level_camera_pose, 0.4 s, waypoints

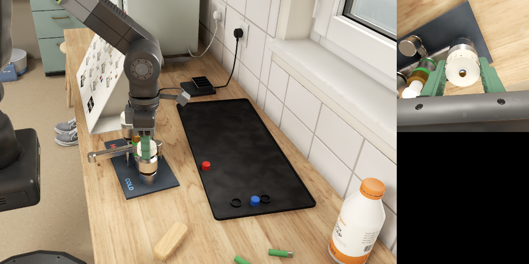R -104 556 743, 0 100 0, 4 0 -100, 44. Base. Camera 670, 2 56 83, 100 -4 0
R474639436500600500504500400044 B500500500

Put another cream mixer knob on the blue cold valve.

R474641436500600500503500400057
